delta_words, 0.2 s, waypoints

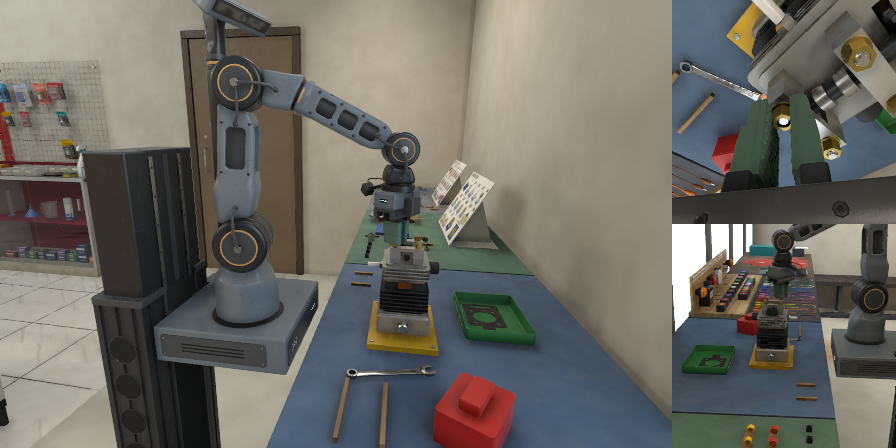R 131 224 765, 0 100 -1, 70 1 71, 12. Base. Camera 456, 0 25 97, 100 -1 0

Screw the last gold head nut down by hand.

R away 1 cw 18 close 12 B500500500
